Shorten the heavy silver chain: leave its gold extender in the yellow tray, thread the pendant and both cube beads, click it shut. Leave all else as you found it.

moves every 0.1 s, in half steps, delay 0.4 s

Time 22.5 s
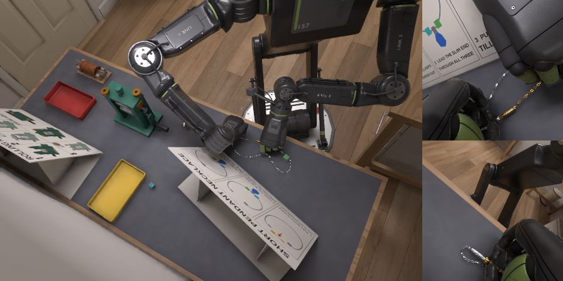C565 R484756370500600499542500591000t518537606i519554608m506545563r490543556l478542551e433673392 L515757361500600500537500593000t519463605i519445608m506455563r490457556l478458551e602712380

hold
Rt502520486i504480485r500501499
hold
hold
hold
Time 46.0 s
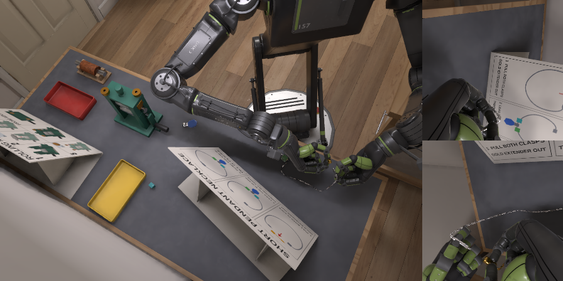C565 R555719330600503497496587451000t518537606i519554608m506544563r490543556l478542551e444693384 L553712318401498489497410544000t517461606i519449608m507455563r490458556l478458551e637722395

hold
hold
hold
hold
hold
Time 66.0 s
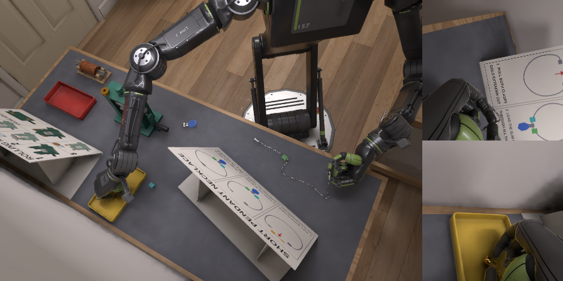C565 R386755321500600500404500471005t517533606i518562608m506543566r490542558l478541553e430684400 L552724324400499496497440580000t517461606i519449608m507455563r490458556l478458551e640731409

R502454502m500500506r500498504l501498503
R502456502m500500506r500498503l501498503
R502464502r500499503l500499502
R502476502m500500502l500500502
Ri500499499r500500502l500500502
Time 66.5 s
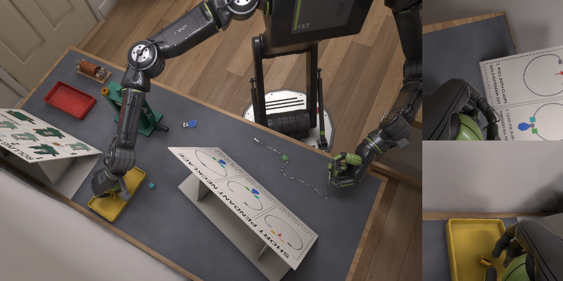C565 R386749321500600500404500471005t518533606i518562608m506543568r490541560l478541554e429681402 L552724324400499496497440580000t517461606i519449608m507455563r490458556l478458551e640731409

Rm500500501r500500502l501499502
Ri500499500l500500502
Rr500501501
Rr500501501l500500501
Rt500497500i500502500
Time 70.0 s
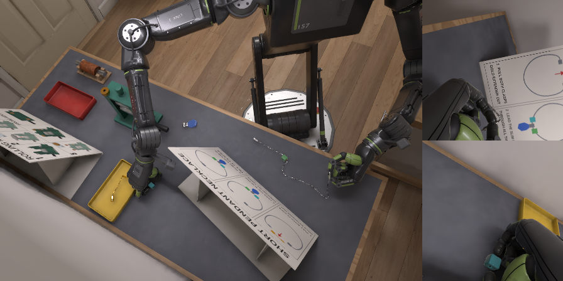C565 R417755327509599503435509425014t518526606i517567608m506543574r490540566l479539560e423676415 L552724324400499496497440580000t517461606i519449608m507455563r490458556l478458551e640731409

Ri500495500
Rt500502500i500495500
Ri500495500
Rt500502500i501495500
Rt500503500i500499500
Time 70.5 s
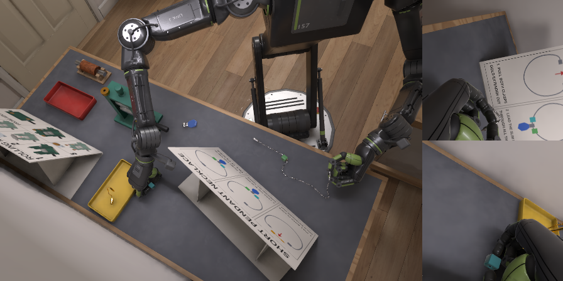C565 R417755327509599503435509425008t518530606i518563608m506543574r490540566l479539560e423676415 L552724324400499496497440580000t517461606i519449608m507455563r490458556l478458551e640731409

Rt500501499i500498499
Rt500502498i500496497m500500498r500500498l500501498
Rt500504497i501494496m500500497r500500497l501500497
Rm500500497l501500497
Rt500505498i501493497m500500497r500500497l501501497
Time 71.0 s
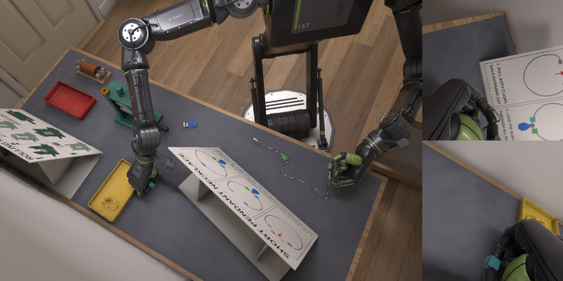C565 R417755327509600503435509425004t518532607i518559608m506543574r490540566l479539560e423676415 L552724324400499496497440580000t517461606i519449608m507455563r490458556l478458551e640731409

Rm500500497r500500497l501500498
Rm500500497r500500497l500500498
Rm500500497r500500497l500500498
hold
Rm500500497r500501497l500501498
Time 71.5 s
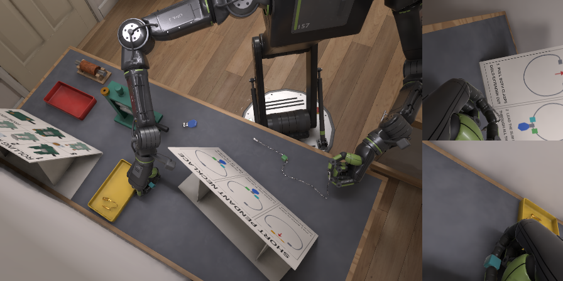C565 R417755327509599503435509425003t518533606i518559608m507543570r490540562l479540556e423676415 L552724324400499496497440580000t517461606i519449608m507455563r490458556l478458551e640731409

hold
hold
Rm500501498r499501499l500501499
hold
hold
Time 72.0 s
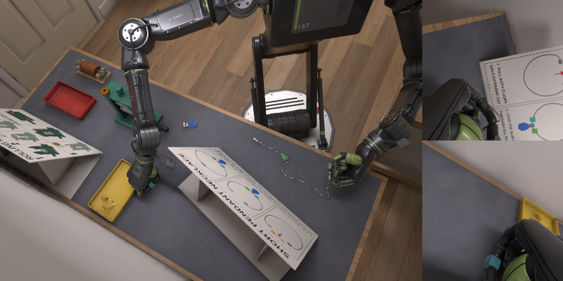C565 R417755327509599503435509425003t518533606i518559608m507543565r491541558l479540552e423676415 L552724324400499496497440580000t517461606i519449608m507455563r490458556l478458551e640731409

Rm500501499r500501499l500501499
hold
hold
hold
hold
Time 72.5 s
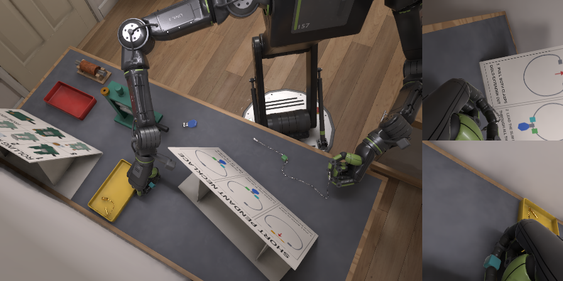C565 R417755327509599503435509425003t518533606i518559608m507544563r490542557l478542552e423676415 L552724324400499496497440580000t517461606i519449608m507455563r490458556l478458551e640731409

hold
hold
hold
hold
hold
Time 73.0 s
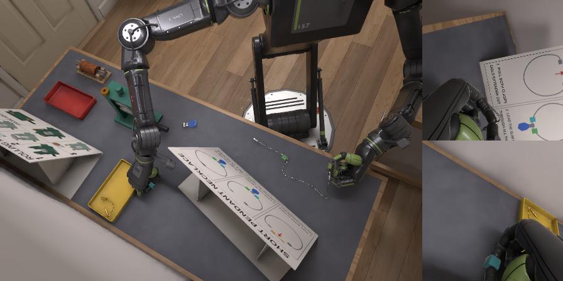C565 R417755327509599503435509425004t518533606i518559608m507545563r490542556l478542551e423676415 L552724324400499496497440580000t517461606i519449608m507455563r490458556l478458551e640731409

hold
hold
Ri502492496r500501500
hold
hold
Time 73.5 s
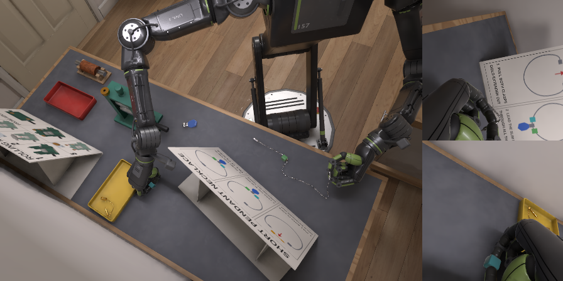C565 R417755327509599503435509425004t518533606i518559608m507545563r490542556l478542551e423676415 L552724324400499496497440580000t517461606i519449608m507455563r490458556l478458551e640731409

hold
hold
hold
hold
hold
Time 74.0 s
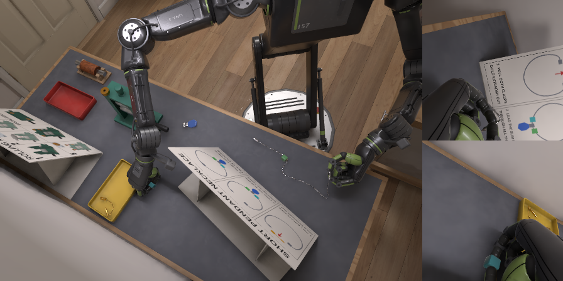C565 R417755327509599503435509425004t518533606i519559608m507545563r490543556l478542551e423676415 L552724324400499496497440580000t517461606i519449608m507455563r490458556l478458551e640731409

hold
hold
hold
hold
hold
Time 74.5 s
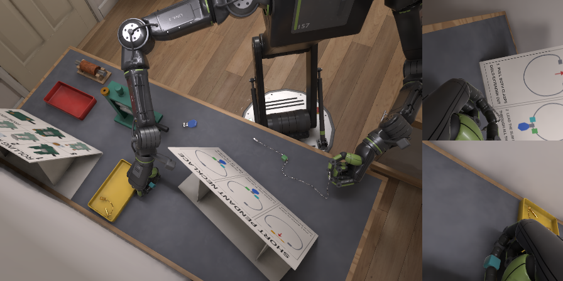C565 R417755327509599503435509425004t518533606i519559608m507545563r490543556l478542551e423676415 L552724324400499496497440580000t517461606i519449608m507455563r490458556l478458551e640731409

hold
hold
Rt501504498
hold
hold
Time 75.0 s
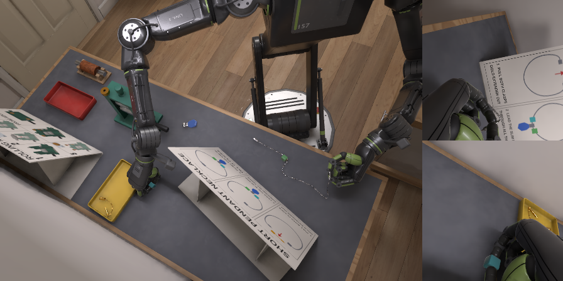C565 R417755327509599503435509425004t518533606i519559608m507545563r490543556l478542551e423676415 L552724324400499496497440580000t517461606i519449608m507455563r490458556l478458551e640731409

hold
hold
hold
hold
hold
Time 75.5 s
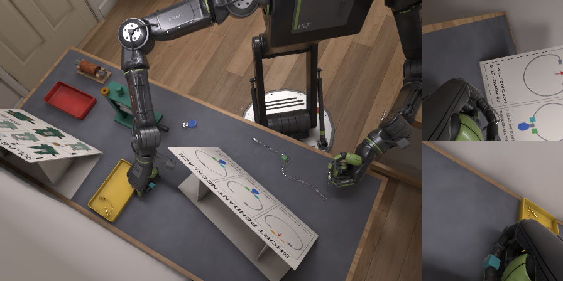C565 R417755327509599503435509425004t518533606i519559608m507545563r490543556l478542551e423676415 L552724324400499496497440580000t517461606i519449608m507455563r490458556l478458551e640731409

hold
hold
hold
hold
hold
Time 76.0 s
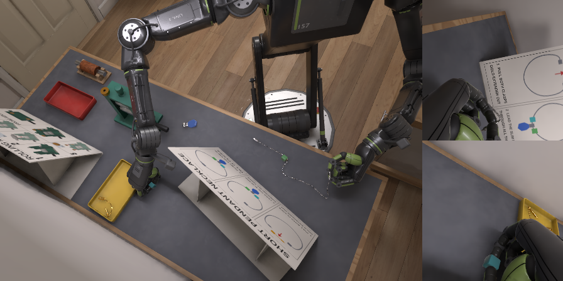C565 R417755327509599503435509425004t518533606i519559608m507545563r490543556l478542551e423676415 L552724324400499496497440580000t517461606i519449608m507455563r490458556l478458551e640731409

hold
hold
hold
hold
hold
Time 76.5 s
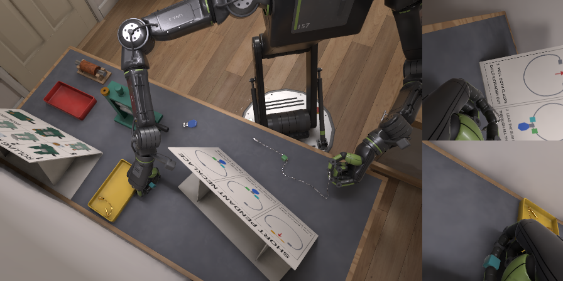C565 R417755327509599503435509425004t518533606i519559608m507545563r490543556l478542551e423676415 L552724324400499496497440580000t517461606i519449608m507455563r490458556l478458551e640731409

hold
hold
hold
hold
hold
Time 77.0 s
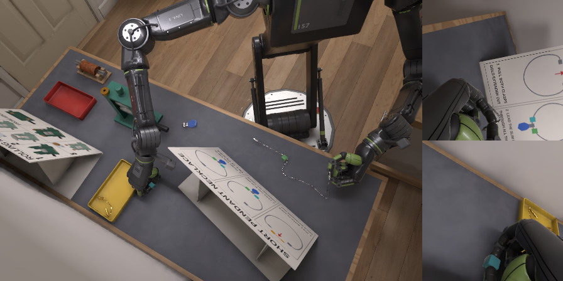C565 R417755327509599503435509425004t518533606i519559608m507545563r490543556l478542551e423676415 L552724324400499496497440580000t517461606i519449608m507455563r490458556l478458551e640731409

hold
hold
hold
hold
hold
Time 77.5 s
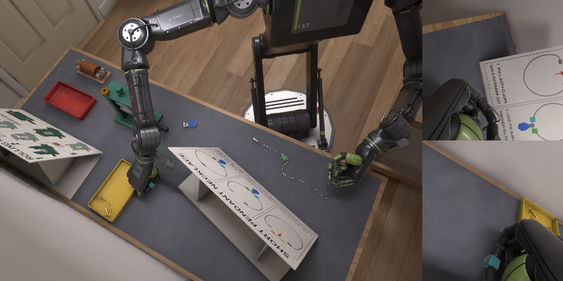C565 R417755327509599503435509425004t518533606i519559608m507545563r490543556l478542551e423676415 L552724324400499496497440580000t517461606i519449608m507455563r490458556l478458551e640731409

hold
hold
hold
hold
hold
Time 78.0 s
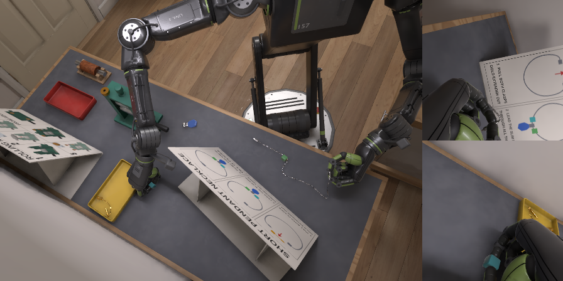C565 R417755327509599503435509425004t518533606i519559608m507545563r490543556l478542551e423676415 L552724324400499496497440580000t517461606i519449608m507455563r490458556l478458551e640731409

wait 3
Rt501504499i501492495
hold
hold
R510492498500496500500
R516486493500492500500
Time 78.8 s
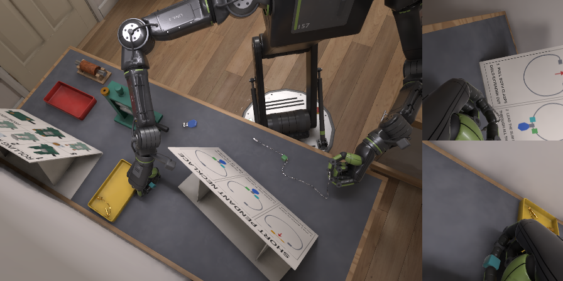C565 R417755327509599503435509425004t518533606i519559608m507545563r490543556l478542551e423676415 L552724324400499496497440580000t517461606i519449608m507455563r490458556l478458551e640731409

R523488489498486498500
R525496487498482498500
R522504491498484498500
R516508493498490498500
R510506498
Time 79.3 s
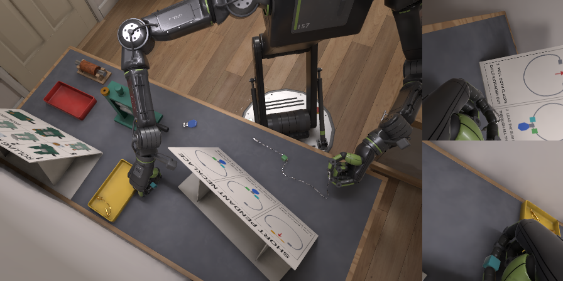C565 R419754326509599504438509422004t519532607i519558608m507545563r490543556l478542551e423676415 L552724324400499496497440580000t517461606i519449608m507455563r490458556l478458551e640731409

hold
hold
Rt499506497
hold
Rt500503498i500496498
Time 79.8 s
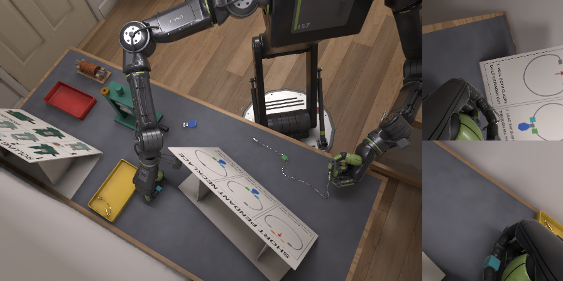C565 R423755324511599504446509416004t519532607i519558607m507545563r490543556l478542551e424677414 L552724324400499496497440580000t517461606i519449608m507455563r490458556l478458551e640731409

Rt501500500i500499500
Rt500498500i500502500
Rt500495501i500504500
Rt499491500i499511500m500499502r500499502l500499501
Rt499493500i499510500m500499506r500497503l500499502
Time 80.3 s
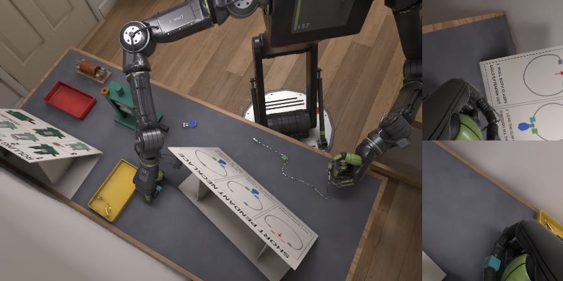C565 R423755324511599504446509416004t519532607i519558608m507545563r490543556l478542551e424677414 L552724324400499496497440580000t517461606i519449608m507455563r490458556l478458551e640731409

Rt498497499i498507500m500498507r500498506l501498505
Rm500499507r500499505l500499503
Rm500500506l501498505
Rr500500502
Rr500500502
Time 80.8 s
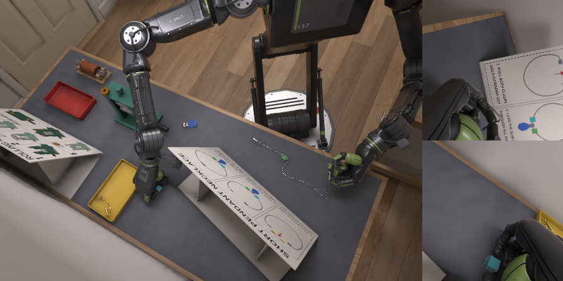C565 R423755324511599504446509416018t518524608i518568608m507544567r490541558l478541552e424677414 L552724324400499496497440580000t517461606i519449608m507455563r490458556l478458551e640731409

Rr500500502l500500502
Rr500500502
hold
R500494502
R496484502504500498500r500500501
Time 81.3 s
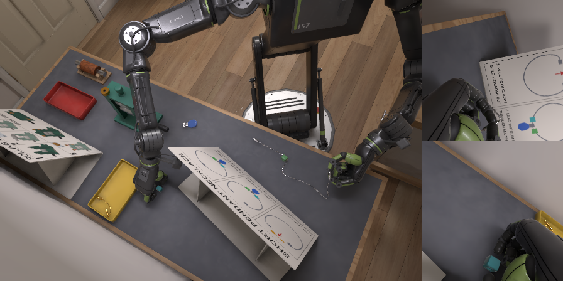C565 R423755324511599503446509416018t517524607i517569608m507544574r490541565l479539559e424677414 L552724324400499496497440580000t517461606i519449608m507455563r490458556l478458551e640731409

R490474502508500496500
R484482497516500491500
R482494493525500485500e514512459
R483500489527494483500
R483496487523486483500
R486490491515476487500
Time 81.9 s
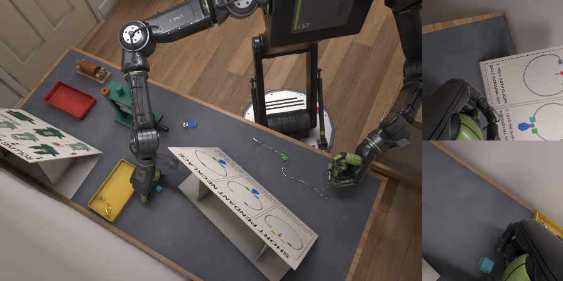C565 R421752324514598510446516417018t517524607i517569608m507544574r490540566l479539559e424677412 L552724324400499496497440580000t517461606i519449608m507455563r490458556l478458551e640731409

R488480495504466490500
R488474497496462496500
R490474500492464498500
R492474500490464498500
R492474500488464497500
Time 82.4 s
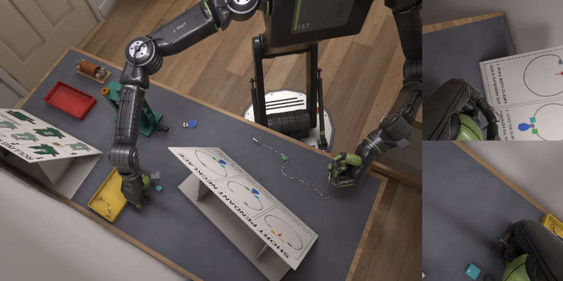C565 R417751321524592529465537414018t517524607i517569608m507544574r490540566l479539559e429681401 L552724324400499496497440580000t517461606i519449608m507455563r490458556l478458551e640731409

R492474500488464497500
R492474502488464497500
R494474502488464497500
R492474502490464498500
R492472502490464498500
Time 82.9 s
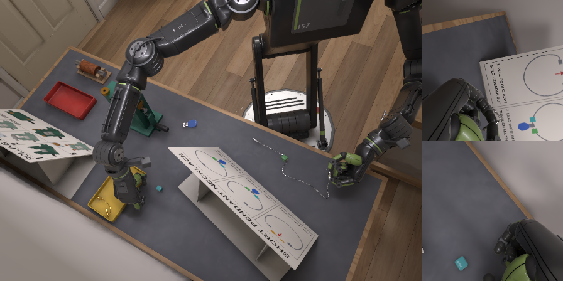C565 R413745321517595528496528404018t517524607i517569608m507544574r490540566l479539559e429680401 L552724324400499496497440580000t517461606i519449608m507455563r490458556l478458551e640731409

R494472500488464497500
R496476502488464497500
R498480504490464498500
R502484504490464500500
R506490504488464499500
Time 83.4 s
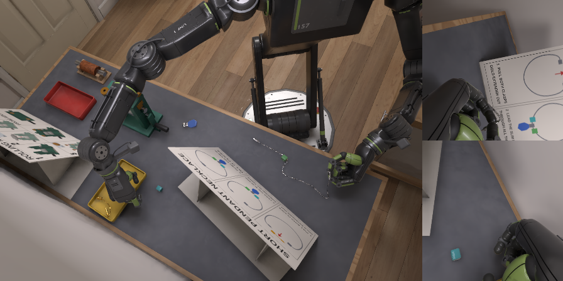C565 R411738320511597522529518406018t517524607i517569608m507544574r490540566l479539559e431681397 L552724324400499496497440580000t517461606i519449608m507455563r490458556l478458551e640731409

R512500509488464499500
R521510511488464501500
R531522514488464501500
R537532516486466501500
R539534516488468503500
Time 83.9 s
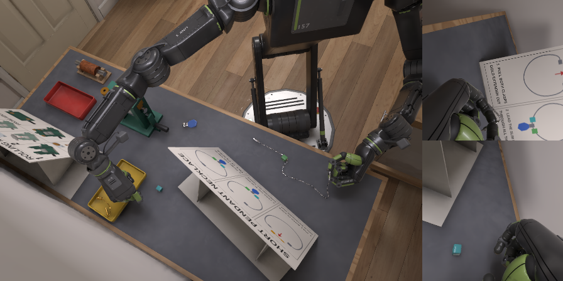C565 R411736320506599514559508420018t517524607i517569608m507544574r490540566l479539559e434681391 L552724324400499496497440580000t517461606i519449608m507455563r490458556l478458551e640731409

R535530516488472503500
R527522511492478502500
R518514509494486500500
R512506505496492500500
hold
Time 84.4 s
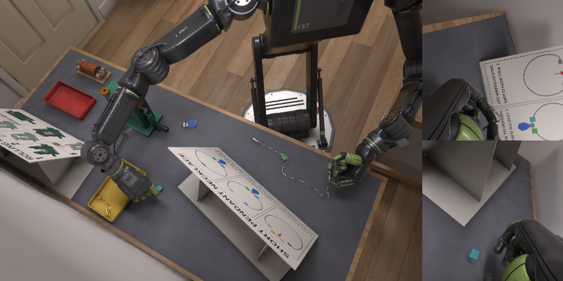C565 R419744323500600503581502441018t517524607i517569608m507544574r490540566l479539559e431685398 L552724324400499496497440580000t517461606i519449608m507455563r490458556l478458551e640731409

hold
hold
R510516500
R516534501502498500500e511510487
R514540501
R506532500
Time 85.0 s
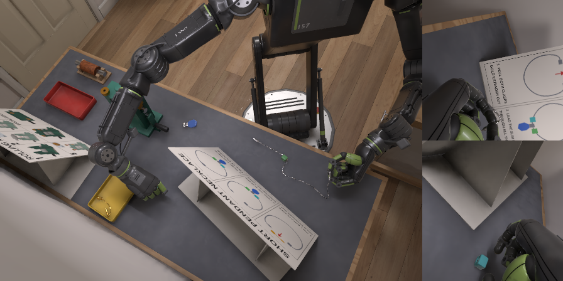C565 R422747323500600500585500447018t517524607i517569608m507544574r490540566l479539559e431686399 L552724324400499496497440580000t517461606i519449608m507455563r490458556l478458551e640731409

R504520504
hold
hold
hold
hold
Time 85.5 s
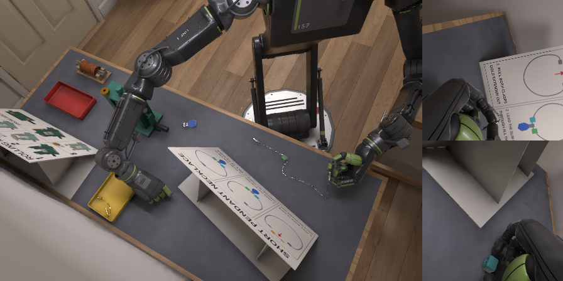C565 R424755323500600501585501447018t517524607i517569608m507544574r490540566l479539559e433689397 L552724324400499496497440580000t517461606i519449608m507455563r490458556l478458551e640731409

hold
Rt500504499i500497500
R502496502t500505499i500495500
hold
Rt500503500i500495500
Ri500495500
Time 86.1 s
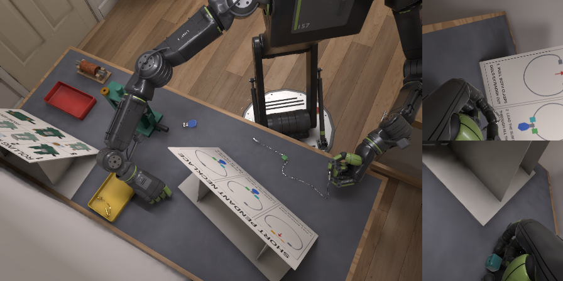C565 R424756323500600501585501447017t517525607i517569608m507544574r490540566l479539559e433689397 L552724324400499496497440580000t517461606i519449608m507455563r490458556l478458551e640731409

Rt500502500i500495500
Rt501502500i501495500
Rt501500500i500499500
Rt500501499i500498498r500500499
Rt500504498i501496497m500500497r500500497l501500498
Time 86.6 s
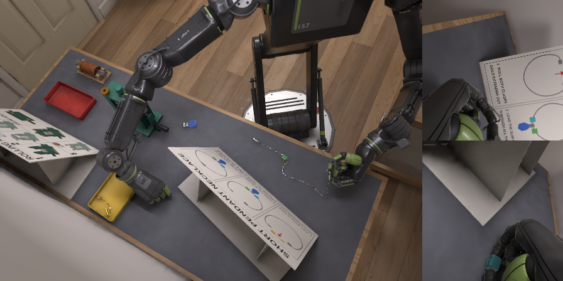C565 R424755323500600501585501447008t517530606i518561608m507544574r490540566l479539559e433689397 L552724324400499496497440580000t517461606i519449608m507455563r490458556l478458551e640731409

Rt500505498i501494497
Ri501495498m500500497r500500497l501500497
Rt500505498i501493497m500500497r500500497
Rm500500497r500500497l501500497
Rm500500497r500500497
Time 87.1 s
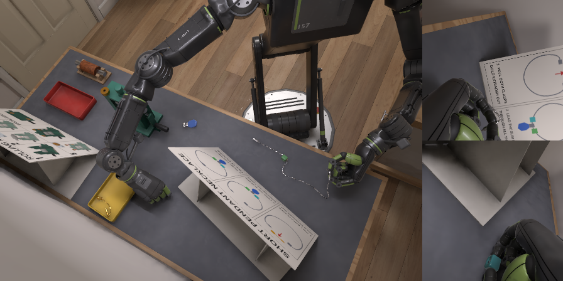C565 R424755323500600501585501447006t518531606i518560608m507544571r490540564l479539558e433689397 L552724324400499496497440580000t517461606i519449608m507455563r490458556l478458551e640731409

Rm500500497r500500497l500500498
Rm500500497l500500498
Rm500500497r500501497
R502482502
R502458502m500501498l500501499
